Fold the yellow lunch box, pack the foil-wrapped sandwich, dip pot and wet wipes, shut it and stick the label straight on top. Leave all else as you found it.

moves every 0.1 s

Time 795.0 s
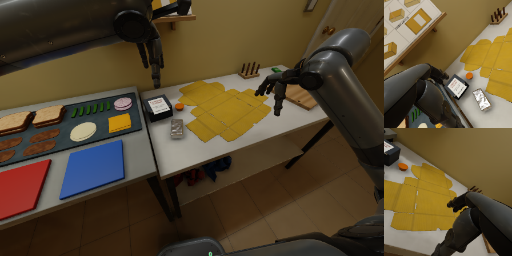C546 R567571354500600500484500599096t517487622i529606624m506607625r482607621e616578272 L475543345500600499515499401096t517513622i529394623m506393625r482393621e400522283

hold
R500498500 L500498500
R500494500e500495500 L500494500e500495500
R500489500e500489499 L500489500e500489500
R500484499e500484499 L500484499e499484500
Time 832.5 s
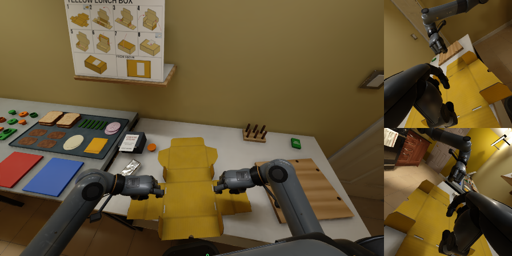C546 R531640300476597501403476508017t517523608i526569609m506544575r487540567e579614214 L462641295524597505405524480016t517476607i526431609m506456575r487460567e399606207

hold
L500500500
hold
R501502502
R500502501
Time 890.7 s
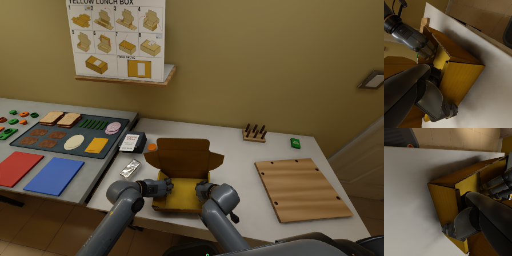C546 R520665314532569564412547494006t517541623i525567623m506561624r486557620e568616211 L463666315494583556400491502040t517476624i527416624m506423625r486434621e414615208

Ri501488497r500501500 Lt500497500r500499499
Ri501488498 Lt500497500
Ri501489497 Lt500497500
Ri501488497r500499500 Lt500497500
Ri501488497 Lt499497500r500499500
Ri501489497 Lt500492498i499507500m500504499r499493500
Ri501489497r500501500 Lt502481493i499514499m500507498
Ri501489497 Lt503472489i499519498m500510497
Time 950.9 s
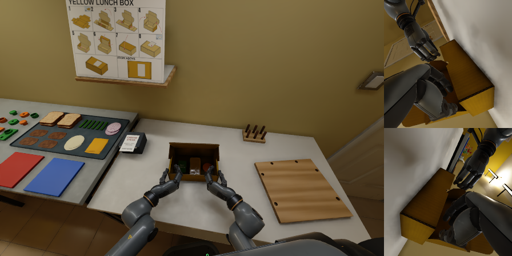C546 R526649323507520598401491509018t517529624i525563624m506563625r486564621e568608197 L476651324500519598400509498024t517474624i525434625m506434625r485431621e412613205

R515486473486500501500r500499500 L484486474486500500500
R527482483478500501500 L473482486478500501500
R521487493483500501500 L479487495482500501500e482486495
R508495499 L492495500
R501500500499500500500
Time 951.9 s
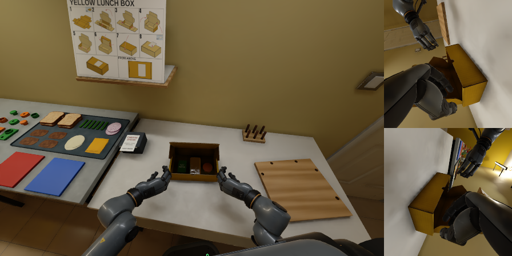C546 R541644324504546589401491510011t517533624i525561624m506560625r486560621e596595201 L463644321497547588401509492022t517473624i525434625m506434625r486434621e405606199

R554496565488495506500t500505500i500496500m500494500r501494500 L464483523485487496500
R555496572486495507500t500505500i500496500m500494500r501494500 L464480526483486496500
R550495573485495507500t500505500i500496500m500494500r501494500 L465478526482485496500
R541494568486495507500t500505500i500496500m500495500e519463582 L470476524482484496500
R535495562486495506500t500504500i500496500e503476571 L477476522482484496500
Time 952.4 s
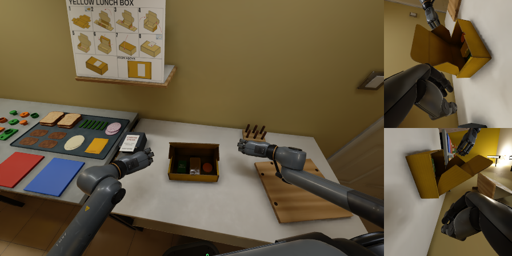C546 R566642360489567573402480504000t517540624i524555624m506552625r487552621e622576248 L444633333480574565408509462022t517473624i525434625m506434625r486434621e407612209

R528497553485495506500i500496500e493486563 L485475520482484496500
R522497545485495507500t500504499i500499500m500499499 L493473518485484494500
R515498536485495507500t501510496i500495498m500497498 L502472515493483490500
R507498525485495507500t501508498i500497499m500498499 L509469513500482488500
R498498513486495506500t500504499i500498499m500499499 L518465511504482486500
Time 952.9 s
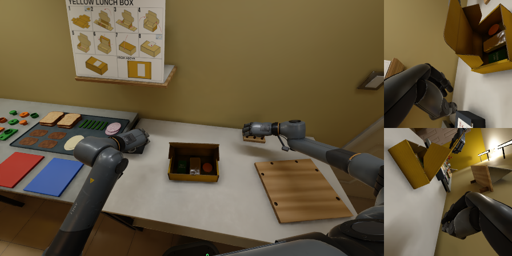C546 R574641379472582550406467502000t517543624i524554625m506551625r487552621e615573277 L444618341478586545427516434022t517473624i525434625m506434625r486434621e414618228

R485499505486495506500 L527462510506482485500e538513519
R464502502485495507500t500503499i500499499 L534461509506482486500e542511521
R444505501485495507500i500498500 L538462509506482486500e529504524
R426506500486495507500t501504499 L540465508506481485500e513498526
R416507499486495507500i500497499 L540470506506481485500e505495528
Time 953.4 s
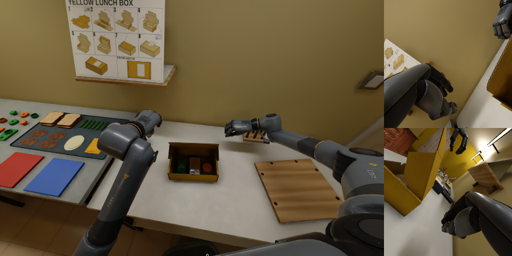C546 R545644379457588523411455503000t517543624i524554625m506552624r487552621e603578291 L464598346485587548462540416022t517473624i525434625m506434625r486434621e430621241

R412508498486495507500t501503499i500498499 L539477504506482485500e504494527
R414510497486495507500 L539485501506484486500e501494522
R422512495486495507500 L537494496506490488500e496495514
R437513494486495507500 L534502489507495490500e494498502
R455513492486495506500t500504499 L533509480507498491500e499504488
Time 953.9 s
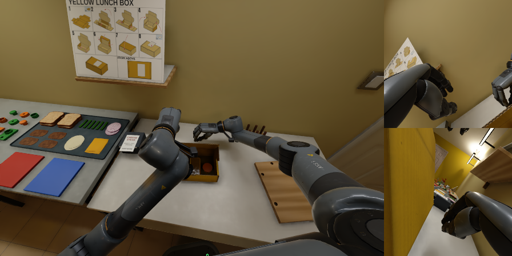C546 R504650376445583493417445508000t517543624i524554625m506552624r487552621e576587304 L485593344494583556491555417022t517473624i525434625m506434625r486434621e430619250

R474514490489496505500 L533514473506500492500
R490517486 L535518468506501492500
R498516485499500501500t501503499 L531518470506501494500
R502509491 L517511483503501497500
hold
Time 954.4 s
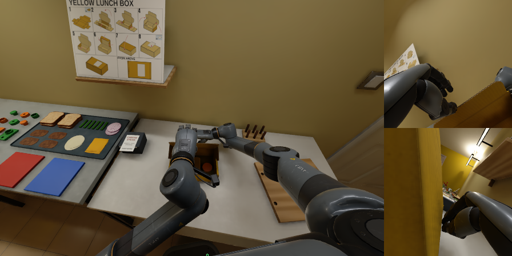C546 R499657370442580486418443510000t517543624i524555625m506552624r487552621e566593304 L498600332502578563496563422022t517473624i525434625m506434625r486434621e432622238

hold
hold
hold
L501499499
R502499500
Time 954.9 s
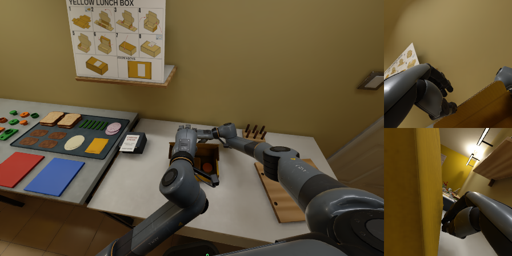C546 R500657370442580486418443510000t517543624i524555625m506552624r487552621e566593304 L499600332503578562496562422022t517473624i525434625m506434625r486434621e432622238

hold
hold
hold
hold
hold
hold
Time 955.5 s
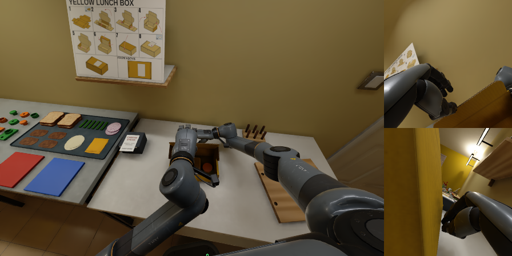C546 R500657370442580486418443510000t517543624i524555625m506552624r487552621e567593304 L499600332503578562496562422022t517473624i525434625m506434625r486434621e432622238

hold
hold
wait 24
R500498496 L500511503501499500500
R500497494 L501522507502500500500
L502525507503500500500e490499497
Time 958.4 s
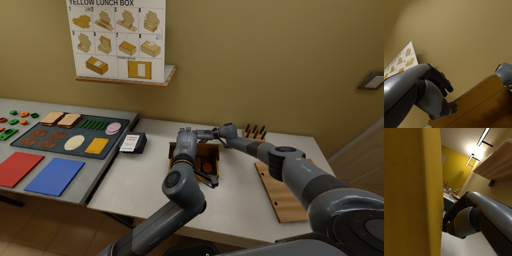C546 R500656369442581486418443510000t517543624i524555625m506552624r487552621e570592303 L499606334502577564496564423022t517473624i525434625m506434625r486434621e431622237

R500500498 L501523507
R499500499 L500514505
L500505501
L500500499
hold
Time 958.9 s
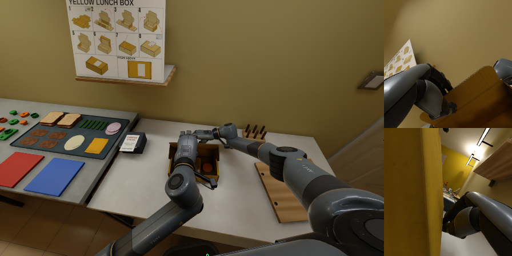C546 R500656369442580486418443510000t517543624i524554625m506552624r487552621e571592303 L499611336502576565497565424022t517473624i525434625m506434625r486434621e429622236

hold
hold
R499500500
hold
R499500500
hold
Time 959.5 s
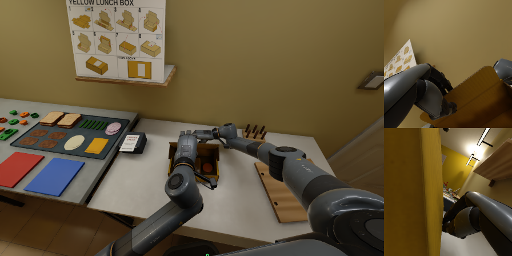C546 R500656369442580486418443510000t517543624i524554625m506552624r487552621e570592303 L499611336502576565497565424022t517473624i525434625m506434625r486434621e429622236

hold
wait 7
Lt500496500i500504500m500504500r500503500
Lt500495500i499505500m500506500r500504500
Lt500495500i499506500r500504500
Lt500495500i499506500m500506500r500504500
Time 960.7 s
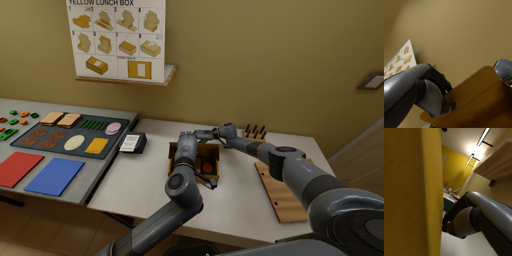C546 R500656369442580486418443510000t517543624i524554625m506552624r487552621e570592303 L499611336502576565497565424012t517468624i525439625m506440625r486438621e429622236

Lt500495500i499506500m500506500r500504500
Lt500495500i499506500m500506500r500504500
Lt500495500i499506500m500501500r500505500
Lt500495499i500505499m500499499r500505500
L500501499503500500500t500497499i500503499m500502499r500505500
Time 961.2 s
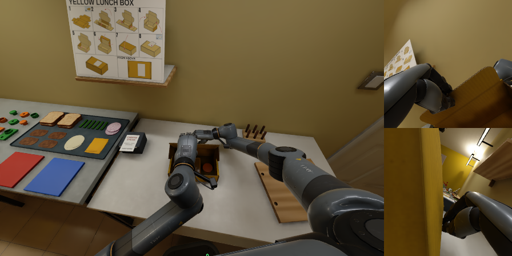C546 R500656369442580486418443510000t517543624i524554625m506552624r487552621e570592303 L499611336502576565497565424001t517462624i524446625m506444625r487444621e429622236

L499504495514500499500t501488495i499509496m500506498r501509500
L499508491525500499500t503477490i499515494m500509497r500503499e475494490
L499512487530500499500t504470485i499518491m500509495r500506497e473491499
L500515487531501498500m500509496r501508496e478491510
L500517489529501498500t505472487r501507497
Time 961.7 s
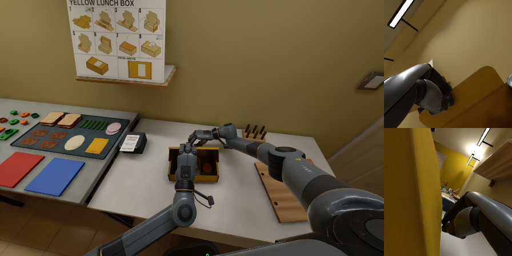C546 R500656369442581486418443510000t517543624i524554625m506552624r487552621e570592303 L499615331503536593499593464000t516460623i524446625m506446625r487445622e419619235

L500517492526501499500
L501518495520501499500m500510495
L500518497513501499500
L499519499507500499500
L499520501
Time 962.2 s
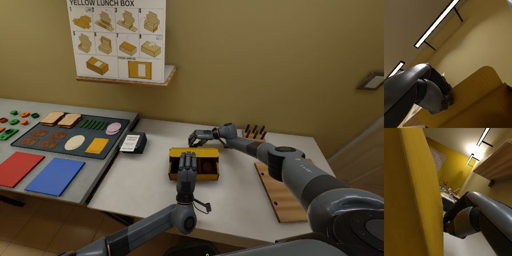C546 R500656370442581487418443510000t517543624i524555625m506552624r487552621e570593304 L499622327504509600500600491000t516459622i524445625m506445625r487445622e419618242

L499521505499500500500
L499519508
L499513507498500500500
hold
hold
